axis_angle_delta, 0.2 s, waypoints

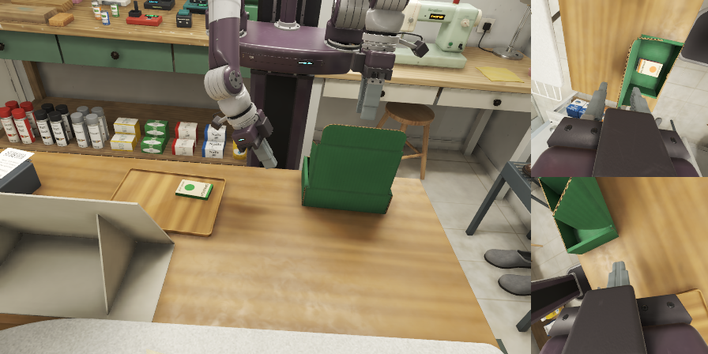R 536 0 941, 1 51 -86, 97 -20 -11, 0. L 543 193 1108, 24 0 -97, -97 -2 -24, 44. Base. Camera 1263 18 1473, -78 -3 -62, -9 99 7

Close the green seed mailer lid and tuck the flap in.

right position: 2.8 2.2 -1.4; rotation: 0.49 -0.38 0.78 4.1; gripper: 0.0
left position: 0.0 -0.1 -0.1; rotation: -0.05 0.32 -0.95 0.3
base: 0.0 0.0 0.0
